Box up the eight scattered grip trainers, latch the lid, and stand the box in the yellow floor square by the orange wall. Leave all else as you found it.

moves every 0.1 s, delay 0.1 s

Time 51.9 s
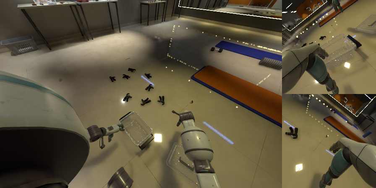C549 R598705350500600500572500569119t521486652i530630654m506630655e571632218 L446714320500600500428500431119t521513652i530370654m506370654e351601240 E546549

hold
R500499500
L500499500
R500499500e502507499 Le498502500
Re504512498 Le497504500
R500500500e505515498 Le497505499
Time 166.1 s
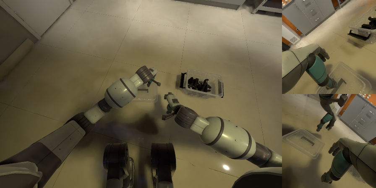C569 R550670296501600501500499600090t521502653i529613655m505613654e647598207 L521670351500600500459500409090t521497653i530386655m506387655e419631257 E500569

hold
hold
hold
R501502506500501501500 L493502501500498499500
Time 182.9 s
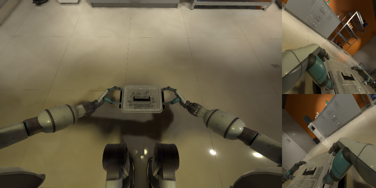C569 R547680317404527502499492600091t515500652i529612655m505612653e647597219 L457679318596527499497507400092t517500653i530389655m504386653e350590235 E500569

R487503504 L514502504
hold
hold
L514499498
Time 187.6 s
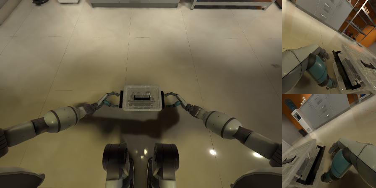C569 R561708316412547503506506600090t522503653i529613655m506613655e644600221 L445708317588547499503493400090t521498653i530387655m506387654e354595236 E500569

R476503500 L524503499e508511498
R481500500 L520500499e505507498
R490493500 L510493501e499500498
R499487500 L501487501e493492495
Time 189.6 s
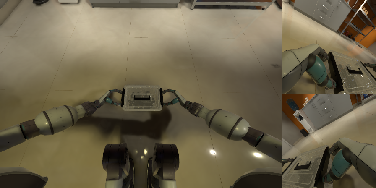C569 R551689316412548502506506600090t517502653i528612655m506613655e650593218 L455689317588548500503493400090t518497653i528386654m506387654e349589230 E500569

Rt505505501i501496501m500498500 Lt506500500i504502500
R492502499 L508501500t507501500i504501500m500499500
R495506499500501504500t505503501i501499501m500501500 L505505500501500496500t507505501i505496500m500495500
R500512499500501508500t505499501i501503500m500504500 L500511500501500492500t508506501i505496501
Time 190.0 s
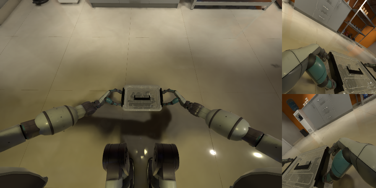C569 R551689316412547502506506600089t517503653i528612655m506611655e650593218 L455689317588547500504493400091t519498652i528386654m506386654e349589230 E500569

R505520499500501513500t504495500i501506500m500506500 L495518500500500487500t507506501i504495501e511510519
R509524500501501515500m500505500 L491524500500500485500t505504500i501497500e516516520
R504528500501501515500t501496499 L496527500500500485500t499501500i498500500e522523516
R494526501500501513500 L505526499500500487500t496499500i497501500e526528512
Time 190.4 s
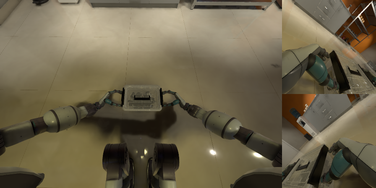C569 R553696315405531503505506600098t521499653i530618655m506617655e645599220 L453696317595531500502493400102t526504653i533381655m506382654e353593236 E500569

R482519500500500508500 L518518499500500492500t495498500
R476508500500500503500i500500499 L524509500
R477497500 L523497500
R483490500 L517490500
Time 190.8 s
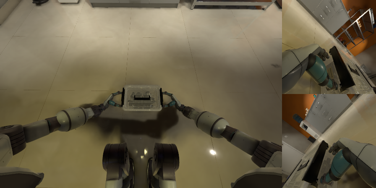C569 R545702316402520503504507600100t522498653i530618655m506618655e636609223 L460701317598521499501493400100t521503653i530382655m506382654e362603240 E500569

R491487501 L509487500
R494488500t503501501 L506488500t502499500
R494491500t506501501 L506490500500500499500t506500500
Rt507502501i502499501 Lt509500500i502503500
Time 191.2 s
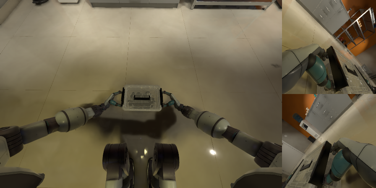C569 R543698315402522503504507600102t517496652i528619654m506618655e638608222 L462698317598522500502493400100t514502653i528380654m506382654e361601238 E500569

Rt508503501i503499501 Lt511500501i503503500
Rt508503501i504499501 Lt513500501
R494495500t506504501i503497501m500499500 L507495500t510497501i503505501m500502500
R494491500t504507501i502495500m500495500 L507490500t508494501i502507501m500505500
R494485500 L507484500t506494501i501508501m500505500
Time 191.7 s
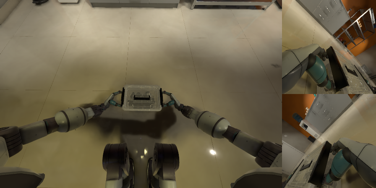C569 R543698315402521502504508600102t518496653i528619654m506618655e638607222 L462697316598522500502493400101t515503652i528380654m506382654e360601238 E500569

R494478498m500495500 L506477497t507493501m500505500
R493475493i502493501m500497500 L506475491i502508501
R492478481t505507501i502492501 L504478479t508493501i502508501
R491484469 L503483467t508495501i502506501
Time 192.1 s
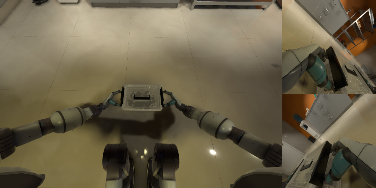C569 R543691314402521502504508600097t516497652i528618654m506612655e642603220 L462691315598522500502493400096t513501652i528381654m506388654e356597235 E500569

R491488461501500501500 L503488460500500499500t508493502i502507501m500502500
R490491461t505503501i503497501 L503490459
R491492464t505507501i503495501m500498500 L503492463e492492483
R491493468 L503493467e493492486
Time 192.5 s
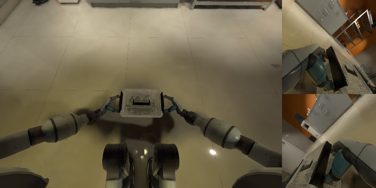C569 R542687300402522502504508600094t517499652i527616654m506611655e646599210 L461687300598522501502493400093t512500652i528382654m506390654e351593225 E500569

R491493473 L504493473e495494488
R491495477i502494501 L504494476e496496489
R493495483 L505494482e497497492
R493495487 L506495487e498498494
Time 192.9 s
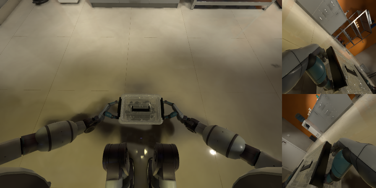C569 R541686288402521502504508600093t516499652i527615654m506609655e647597202 L460685289598522501502493400093t512499652i528382654m506390654e348590220 E500569

L506495493500500499500e500500497
hold
R494497500501499500500
hold
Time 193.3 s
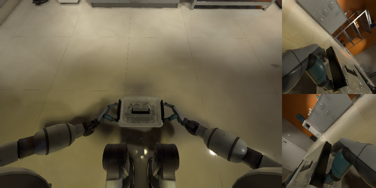C569 R541685285402521502504508600092t516500652i527615654m506609655e647596200 L459685285598522501503493400093t512499652i528382654m506390654e347589218 E500569

hold
hold
R494495500 L506494501
R494491500e498498498 L507490500e501498494
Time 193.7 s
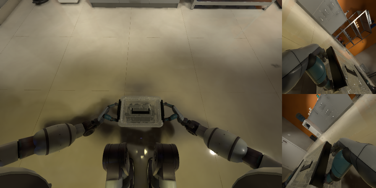C569 R541685285402522502503508600091t516501652i527615654m506609655e648596200 L459685285598522501503493400093t512499652i528382654m506390654e347589218 E500569

R494486500e498493497 L507484500500500499500e502494491
R494480499e499488498 L507479500e502489490
R493475500e500484498 L506474501e501485491
R493470500e501480498 L506470501e500482491
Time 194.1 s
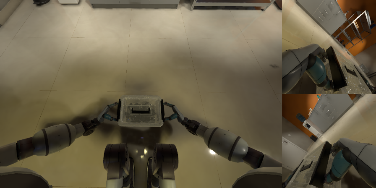C569 R541684286402521502503508600091t516501652i527615654m506609655e648596200 L459684286598522501503493400093t511499652i528382654m506390654e347590216 E500569

R493467501502500501500e502478498 L506467501e499479491
R494468501e501479498 L507468501e500480492
R494474501e499482497 L507473501e502483494
R494476500e498482497 L507475501e503484494
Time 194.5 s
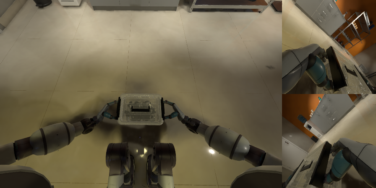C569 R541681289402521502503508600091t516501652i527615654m506609655e649595202 L459681289598522501503493400092t511499652i528382654m506390654e347589215 E500569

R494476500e497483497 L507475501e504484495
R494474500e497481497 L507474500501500499500e503482495
R493476500e496482497 L507475500e504483495
R493475500e497481498 L506474501e504482495
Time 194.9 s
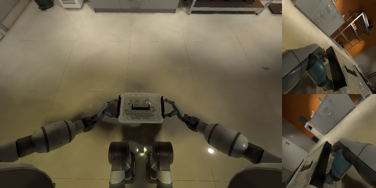C569 R541682292402521502504507600091t516501652i527615654m506609655e649596205 L459681292598522501503494400093t511499652i528383654m506390654e347591216 E500569

R493476500e496481498 L507475500e504482495
R494474500e497480498 L507474500e504481495
R494474500e497480498 L507474500e504481495
R494476500e496481498 L507475500e505482496
